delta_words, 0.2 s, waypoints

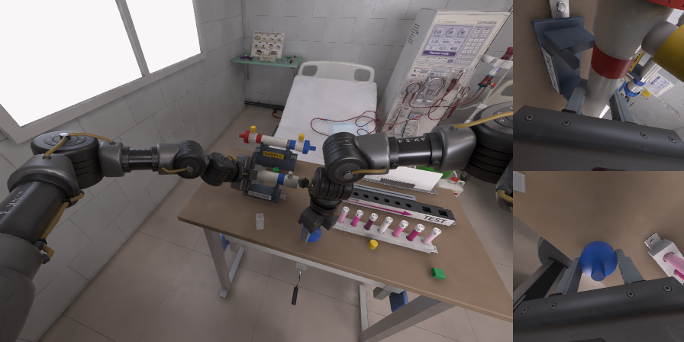R 166 533 329, -3 100 2, 77 1 64, 55. L 17 488 532, 62 58 52, 20 -76 61, 37. Base. Camera 578, 0 66 75, 100 0 0

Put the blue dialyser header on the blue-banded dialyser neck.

R left 2 up 40 away 18 tipaway 6 ccw 12 tipleft 6 close 6 L right 1 up 22 tipnear 6 cw 3 tipright 3 close 36 B500500500
